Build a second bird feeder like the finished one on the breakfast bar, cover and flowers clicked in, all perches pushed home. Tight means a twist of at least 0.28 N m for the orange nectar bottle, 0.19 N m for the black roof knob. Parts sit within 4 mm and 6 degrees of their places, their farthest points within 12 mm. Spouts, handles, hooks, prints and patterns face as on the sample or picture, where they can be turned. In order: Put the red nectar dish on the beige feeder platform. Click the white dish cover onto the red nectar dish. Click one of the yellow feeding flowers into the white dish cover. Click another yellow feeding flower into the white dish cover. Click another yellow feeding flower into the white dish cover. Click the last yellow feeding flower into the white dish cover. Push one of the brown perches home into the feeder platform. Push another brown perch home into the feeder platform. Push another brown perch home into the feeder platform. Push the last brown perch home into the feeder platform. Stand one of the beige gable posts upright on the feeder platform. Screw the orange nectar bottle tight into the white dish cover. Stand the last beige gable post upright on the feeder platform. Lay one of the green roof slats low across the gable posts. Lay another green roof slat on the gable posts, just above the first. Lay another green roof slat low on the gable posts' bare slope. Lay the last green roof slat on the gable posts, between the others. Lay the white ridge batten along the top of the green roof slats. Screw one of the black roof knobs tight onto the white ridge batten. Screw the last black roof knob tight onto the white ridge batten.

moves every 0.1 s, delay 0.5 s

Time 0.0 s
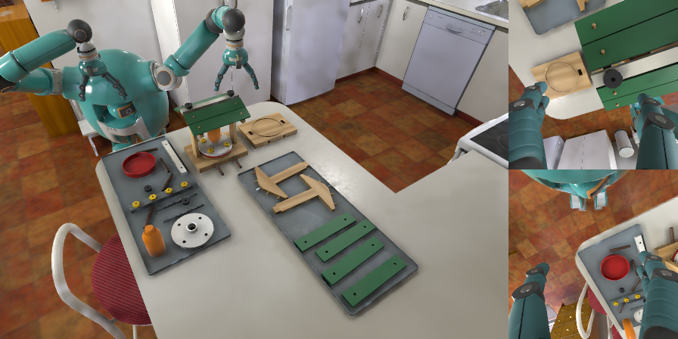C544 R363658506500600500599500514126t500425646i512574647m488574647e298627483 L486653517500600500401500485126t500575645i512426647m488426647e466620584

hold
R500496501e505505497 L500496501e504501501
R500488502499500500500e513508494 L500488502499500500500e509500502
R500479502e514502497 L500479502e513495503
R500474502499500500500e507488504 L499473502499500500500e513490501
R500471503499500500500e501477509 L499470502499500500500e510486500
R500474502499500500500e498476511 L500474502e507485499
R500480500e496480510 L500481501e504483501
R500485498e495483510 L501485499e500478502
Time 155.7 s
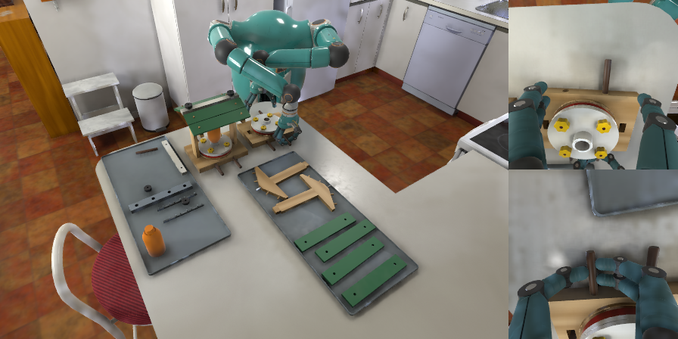C544 R537719513500600500409500458009t500485629i512511630m488512630e476636548 L511703556500600499588500548126t500575645i512426647m488427647e584640549

R483447498500529500500 L553468486500467500500e546482530
R479443498500536500500 L552468481500467499500
R475443498500541500500e482461513 L551470478501467499500
R474442496500543500500e484461516 L551469477500467499500
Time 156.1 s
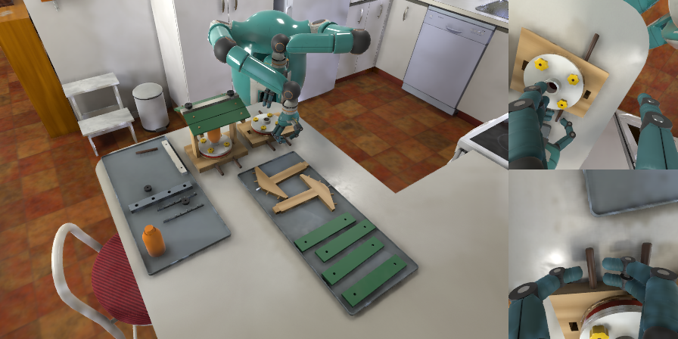C544 R536715513500600500408500462026t500477629i512520630m488520630e476634548 L531686554500600500557500582126t500576646i512426647m488426647e603628554

R472444496500543500500 L552468480500467499500
R470448496501542500500 L553469483500467500500
R465452495501542500500 L554470487500467500500
R461457495500541501500 L555470491500467499500
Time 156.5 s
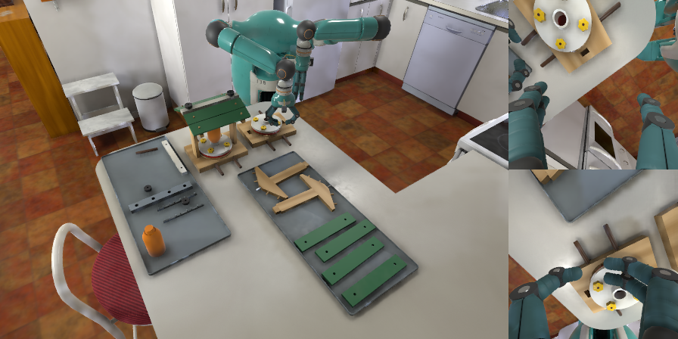C544 R529692512500600500400500506027t500477629i512521631m488521631e469620551 L554672548500600500511500599126t500575646i512426647m488426647e623621567

R454463495500541501500 L555470499500467499500e518492530
R449469494500541500500 L554471507500467499500
R444476493500542500500 L552473517500468499500
R441482493500542500500e472490515 L551477524500468499500
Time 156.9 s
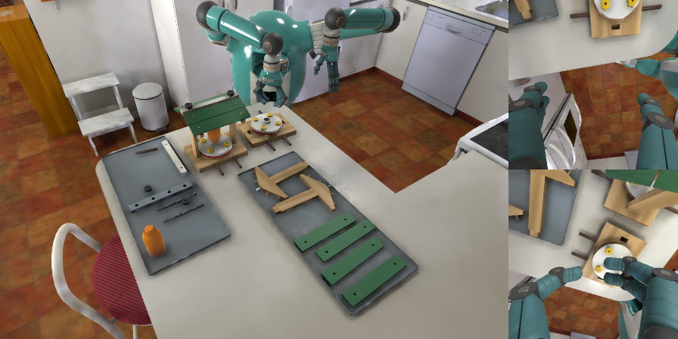C544 R516668510500600500423500564027t500477629i512521631m488521631e461605558 L577659540499600500462500592126t500575646i512426647m488426647e636617579

R439488493500542501500e473492515 L549484529500468499500
R438491493500542501500e474496513 L545492530500470499500
R437496492500542501500e475501510 L533499523500479500500
R436501492500542500500e472508507 L520503513500487500500
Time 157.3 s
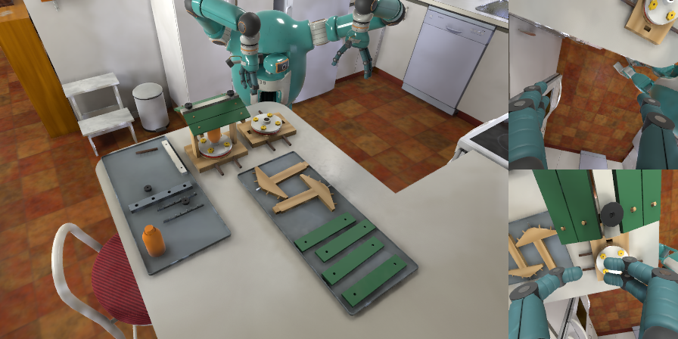C544 R496653508500600500474500597027t500477629i512521631m488521631e450597565 L600646541499600500422500563126t500575646i512426647m488426647e644615592

R437506492500541500500e473511505 L508503505
R437510492500541501500e473515503 L502501501501499499500
R440511493499541501500
R442517494499541500500e478516501
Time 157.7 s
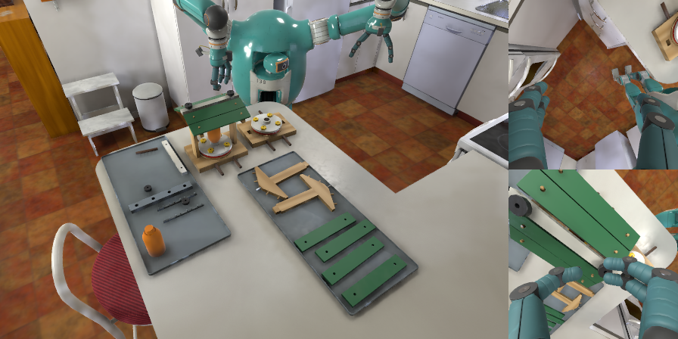C544 R469648505500600500536500593027t500477629i512521631m488521631e439594572 L620640553500600499403500523126t500575646i512426647m488426647e652616609

R445526493500542500500e480520499 L500501500500500500500e499498500
R449532493500541501500e482523497
R455536494499541501500e483522497
R461544496500541500500
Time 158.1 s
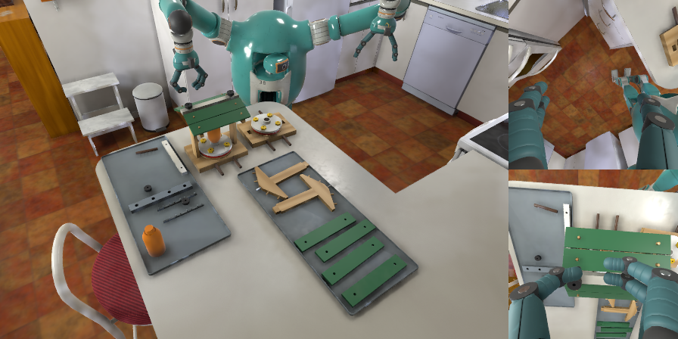C544 R442650502500600500584500555027t500477629i512521631m488521631e427599574 L624641555500600500401500515126t500575646i512426647m488426647e654618613

R465550497500542500500
R469552496499542501500e488525496
R472555496499542501500
R473557497499542500500
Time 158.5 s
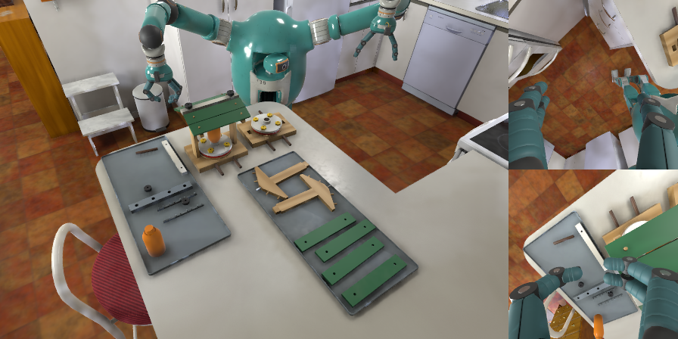C544 R419662500500600500600500496027t500477629i512521631m488521631e418607574 L624641555500600499401500515126t500575646i512426647m488426647e654617614

R476555498499538500500
R479551498500533500500
R487538498500522500500
R494523499499511500500
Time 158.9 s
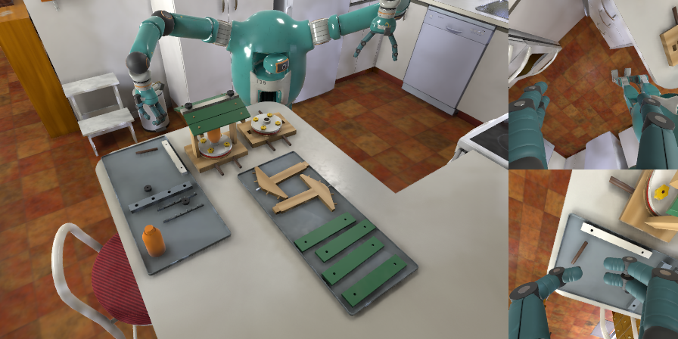C544 R404684498500600500579501438027t500477629i512521631m488521631e413617572 L624641555500600500401500515126t500575646i512426647m488426647e654617614

R498509500499504500500
hold
hold
hold
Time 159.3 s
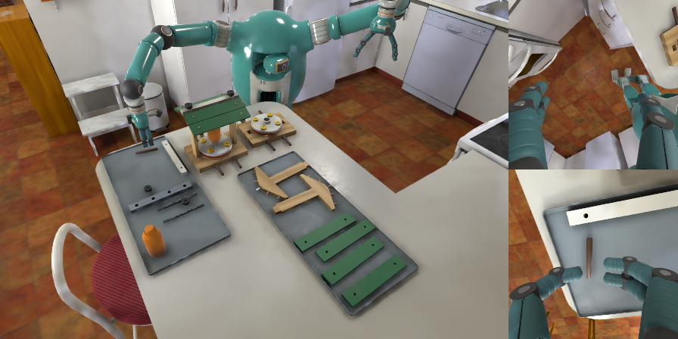C544 R394707497500600501537501407027t500477629i512521631m488521631e411630568 L624641555500600500401500515126t500575646i512426647m488426647e654617614

R502506502500499500500
R504511504
R503517505500499500500
R503520505
R502517503500499500500
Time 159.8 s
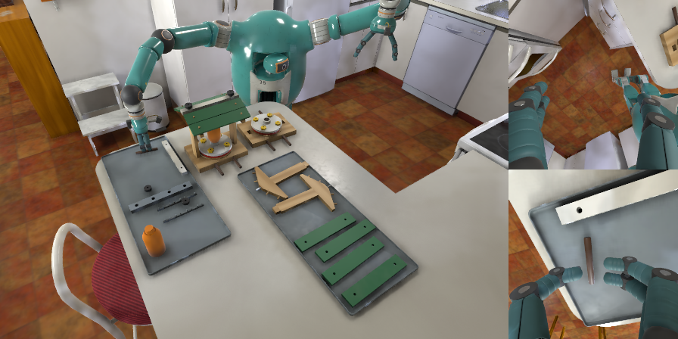C544 R393710497500600500531500405027t500477629i512521631m488521631e411633567 L624641555500600500401500515126t500575646i512426647m488426647e654617614

R500509501
R500504500
hold
hold
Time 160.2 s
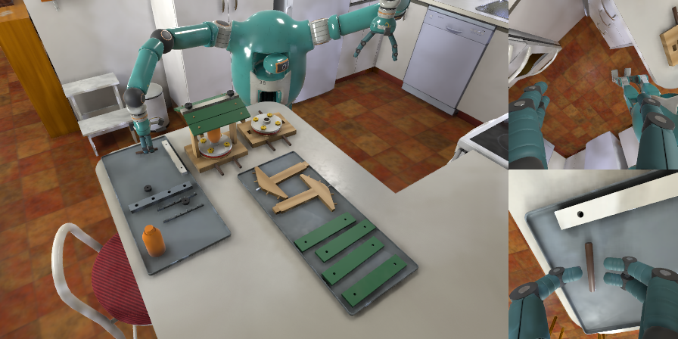C544 R395714498500600500532500405027t500477629i512521631m488521631e410634568 L624641555500600500401500515126t500575646i512426647m488426647e654617614

Rm500501500
Rt500505500i500496500m500496500
Rt500506500m500495500
Ri500496500
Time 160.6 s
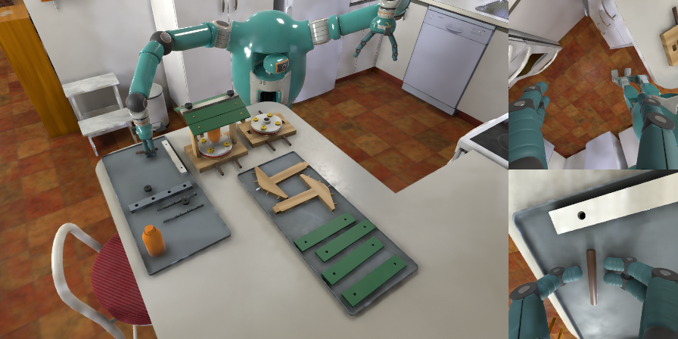C544 R395719499500600500533500406027t500477629i512521630m488521631e410635568 L624641555500600500401500516126t500575646i512426647m488426647e654617614

Ri500496500m500495500
Rt500502501i500496501m500496501
Rt500502501i500496501m500496501
Rt500503500i500496500m500495500
Rt500504500i500495500m500495500
Rt500504500i500495500m500495500
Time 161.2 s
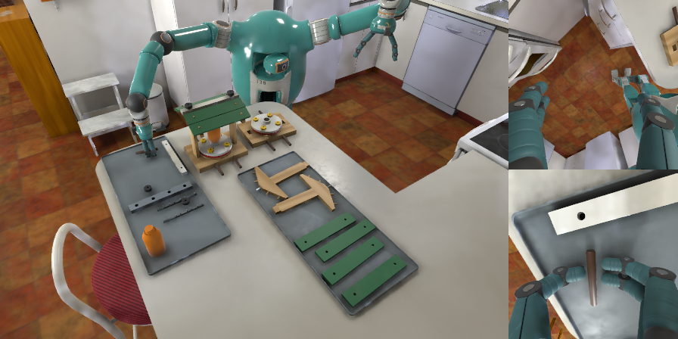C544 R395719499500600500533500406018t500482629i512518630m488517630e410635568 L624641555500600500401500515126t500575646i512426647m488426647e654618614

Rt500499500i500500501m500499500
Rt500506496i500495497m500495497
Rt500513491i500490493m500490493
Rt500518487i500486491m500486491
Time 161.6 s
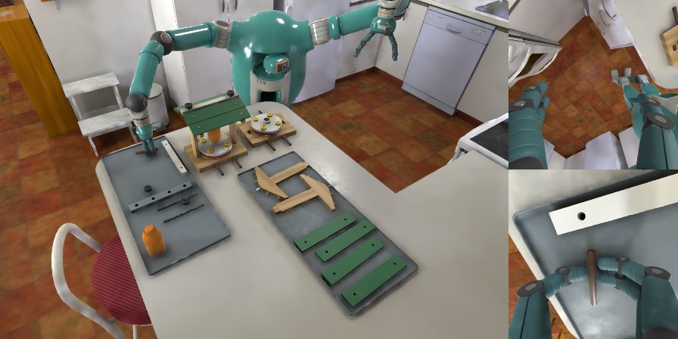C544 R395719499500600500533500406011t500484630i512513631m488512631e410635568 L624641555500600500401500516126t500575646i512426647m488426647e654617614

Rt500516489
Rt500516489i500486492m500485491
Rt500516490m500485492
hold
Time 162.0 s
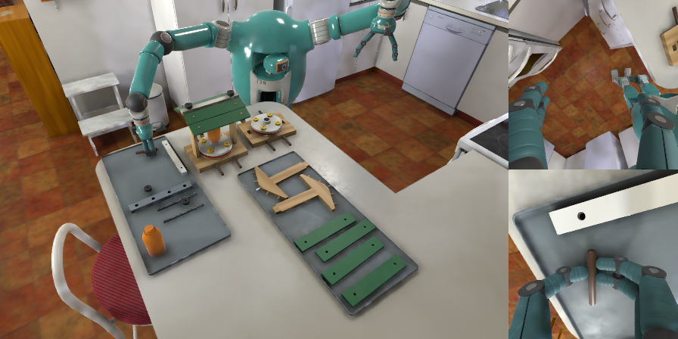C544 R395719499500600500533500406008t500485629i512511631m488510631e410635568 L624641555500600500401500515126t500575646i512426647m488426647e654618614

R500499500i500486492 L499501499500499500500
R500493500 L497505497500497500500
R502484501500498500500 L493512494500493500500
R506469503500494500500 L485526489500485500500
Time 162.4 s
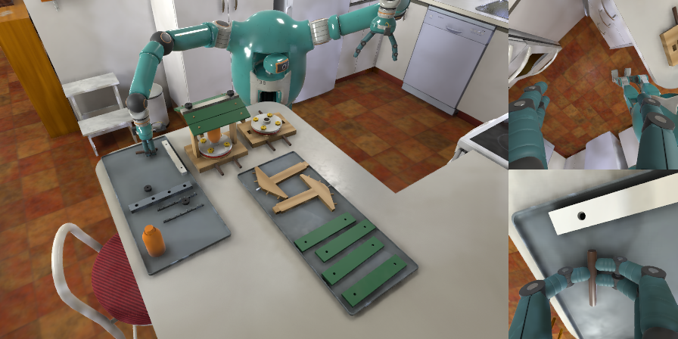C544 R395720499500600500533500406005t500488628i512510629m488509629e410635568 L624641555500600500401500516126t500575646i512426647m488426647e654618614

R511455504500490500500 L479541484500479500500
R516446506500487500500 L475550482500476500500
R520442508501484500500 L473553481500474501500
R521440509501482500500e501470516 L473554480500473501500
